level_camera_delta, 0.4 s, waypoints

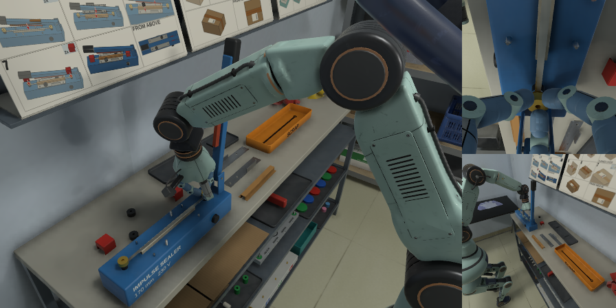R -60 557 649, 16 95 25, -48 -15 86, 10, tips 0 -14 144, 11 6 145, -11 7 144. Base. Camera 1489, 1 57 82, 100 -1 0

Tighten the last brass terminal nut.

R500502502499588500490t500510495i483494490m513490492
